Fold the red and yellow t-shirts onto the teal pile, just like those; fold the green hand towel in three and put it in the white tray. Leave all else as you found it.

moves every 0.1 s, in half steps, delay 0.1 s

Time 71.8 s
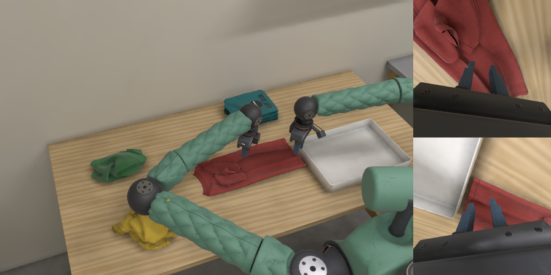C543 R591826575500600500442500419030e717757583 L541828578499600509544493589030e457778484

R505504493500534500500e496500501 L553494548490530500500
R505504493500534500500 L555496545490528500500
R505504493500530500500 L557498545492530500500
R505506493500526500500 L564500547496534501500e559504573
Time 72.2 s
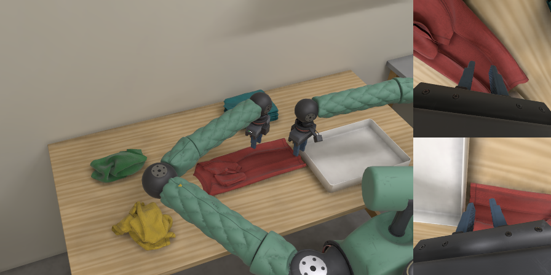C543 R592827574500600500423500436030e717756583 L553827588500600501563500578030e467778499

R503508495500522500500 L568504549500532500500e558504567
R505508495500522500500 L572508550502532500500e562510568
R505512497500522500500 L574516547502532500500e564516566
R506514499500520502500 L571520544500534500500
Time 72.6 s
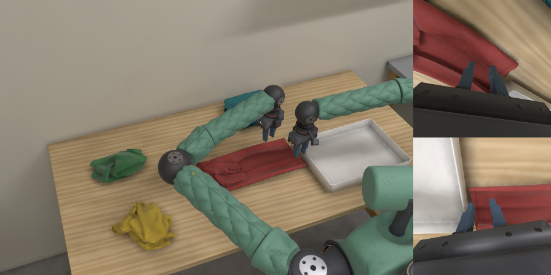C543 R593830573500600500413500450030e717756583 L568829599500600500580500560030e480778512

R503520497500522502500 L562522538500534500500
R503526497500520500500 L547528529502532500500
R502540498500512500500e490522508 L530542516502524500500
R500552498500506500500e490528510 L516554507502514500500
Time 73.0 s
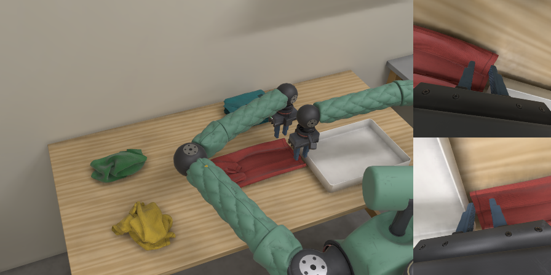C543 R594835573500600500407500463030e718759584 L580835607500600500592501540030e489783521

R500548498e490530510 L507548503
R502536500e492526508 L502534500500502500500
R502516498 L502516498
hold
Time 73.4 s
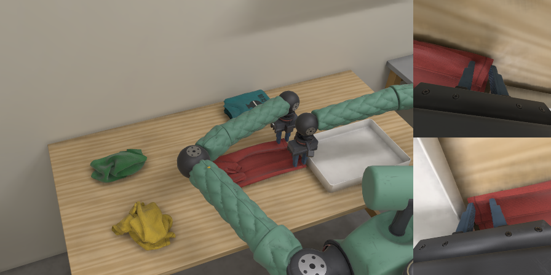C543 R595845573500600500406500465030e717762585 L581845608499600499594501535030e490787522

hold
hold
hold
hold
R498498498 L497498497
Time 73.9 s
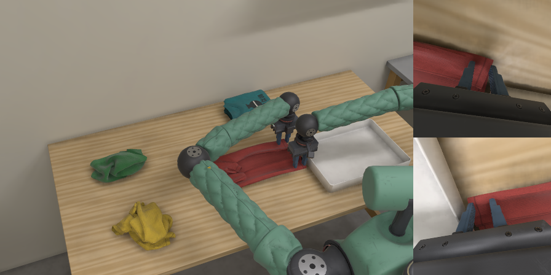C543 R595845573499600500406499465030e717762585 L582845608499600500594501535030e490787522

R495498497 L495498495
hold
hold
R500496498
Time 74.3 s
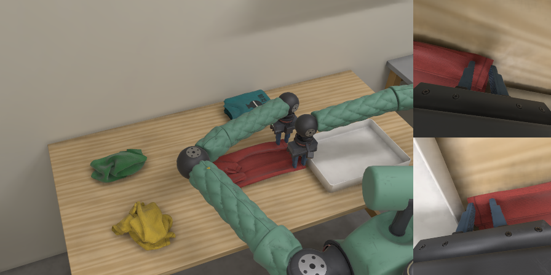C543 R594845573499600500406499465030e717762585 L581845608499600500593501535030e489787521

hold
R500498498 L500498498
R500500498 L500500498
R500502498
R500504498 L500500498
R499504496 L500502498
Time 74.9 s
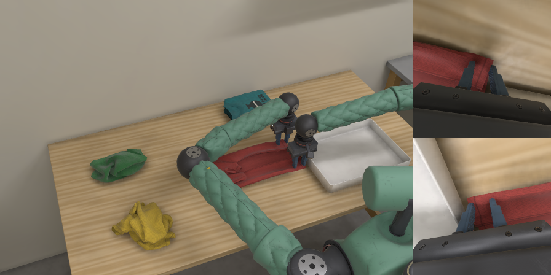C543 R594846573499600500406499465030e717763585 L581846608499600500593501535030e489787522

R499504496
hold
R500502498 L500502498
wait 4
R497502497500500500490 L497502497500500500490
R495502497500500500490 L495502497500500500490
